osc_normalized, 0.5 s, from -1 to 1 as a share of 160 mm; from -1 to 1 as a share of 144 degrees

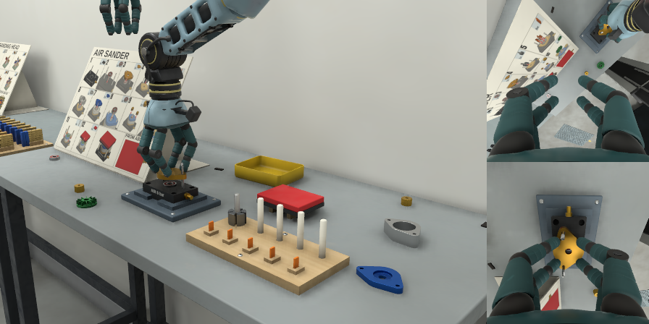R 335 1 957, 0 -1 -100, -100 -3 0, 22, tips 20 -18 130, 19 20 130, -19 20 130, -19 -20 130. L 372 191 1212, 0 0 -100, -76 -65 0, 28, tips 18 22 131, 19 -22 131, -19 -22 131, -19 22 131. Base. Camera -238 -785 1258, 67 68 -29, 71 -70 -1

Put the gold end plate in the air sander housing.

[0.000, -0.001, -0.083, 0.000, 0.000, 0.000, 0.88, 0.000, 0.000, 0.000, 0.000, 0.000, 0.000, 0.000, 0.000, 0.000, 0.000, 0.000, 0.000, 0.000, 0.000, 0.000, 0.000, 0.000, 0.000, 0.49, 0.000, 0.000, 0.000, 0.000, 0.000, 0.000, 0.000, 0.000, 0.000, 0.000, 0.000, 0.000, 0.000, 0.000, 0.000]
